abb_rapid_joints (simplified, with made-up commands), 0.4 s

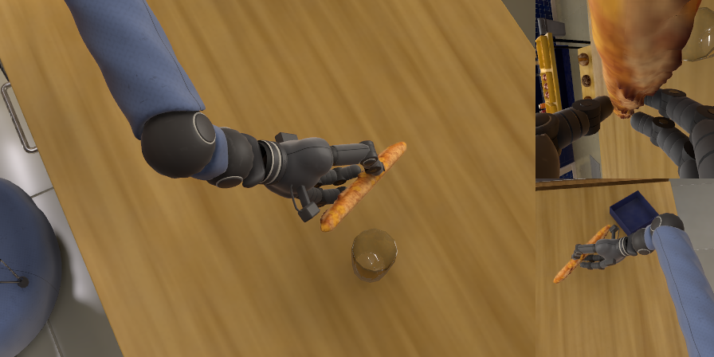R joints 129 -2 94 116 70 -16 -3, 648 -775 223, 67 -34 -66, -59 28 -75, 21, tips 0 -23 177, 15 23 179, -15 17 177. Torso joints 530. Camera 224 -1089 1454, 24 30 -92, 76 -65 -2
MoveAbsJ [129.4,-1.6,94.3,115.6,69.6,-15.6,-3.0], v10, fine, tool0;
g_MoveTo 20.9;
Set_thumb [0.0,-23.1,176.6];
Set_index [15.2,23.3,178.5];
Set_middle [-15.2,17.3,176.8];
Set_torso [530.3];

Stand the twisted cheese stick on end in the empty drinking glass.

MoveAbsJ [134.4,2.6,94.2,113.3,70.0,-10.7,-33.8], v150, fine, tool0;
g_MoveTo 6.2;
Set_thumb [0.0,-16.3,174.6];
Set_index [15.2,15.2,175.5];
Set_middle [-15.2,14.3,175.8];
Set_torso [531.2];
